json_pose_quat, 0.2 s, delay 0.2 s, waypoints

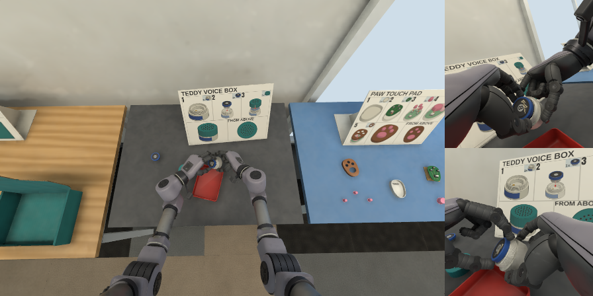R 472 45 83, 0 69 -73, 98 16 15, 33, tips 14 13 124, 23 78 126, 5 45 63, -12 43 56, -28 40 51. L 457 75 104, 37 -59 -72, -74 29 -61, 39, tips 15 -20 124, 23 -74 125, 5 -74 125, -11 -40 64, -27 -38 58. Base. Camera 216 4 933, 36 3 -93, 8 -100 0
{"right": {"position": [0.472, 0.045, 0.083], "rotation": [0.231, -0.582, -0.724, -0.289], "gripper": 0.033, "thumb": [0.014, 0.013, 0.124], "index": [0.023, 0.078, 0.126], "middle": [0.005, 0.045, 0.063], "ring": [-0.012, 0.043, 0.056], "little": [-0.028, 0.040, 0.051]}, "left": {"position": [0.457, 0.075, 0.104], "rotation": [0.011, -0.465, 0.802, -0.376], "gripper": 0.039, "thumb": [0.015, -0.020, 0.124], "index": [0.023, -0.074, 0.125], "middle": [0.005, -0.074, 0.125], "ring": [-0.011, -0.040, 0.064], "little": [-0.027, -0.038, 0.058]}, "base": [0.000, 0.000, 0.000]}

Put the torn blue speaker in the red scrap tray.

{"right": {"position": [0.471, 0.046, 0.084], "rotation": [0.234, -0.582, -0.723, -0.289], "gripper": 0.018, "thumb": [0.021, 0.050, 0.114], "index": [0.020, 0.043, 0.114], "ring": [-0.012, 0.042, 0.056], "little": [-0.027, 0.040, 0.051]}, "left": {"position": [0.445, 0.093, 0.125], "rotation": [0.013, -0.460, 0.804, -0.377], "gripper": 0.023, "thumb": [0.016, -0.027, 0.123], "index": [0.023, -0.069, 0.124], "middle": [0.005, -0.070, 0.124], "ring": [-0.011, -0.041, 0.061], "little": [-0.027, -0.039, 0.056]}}
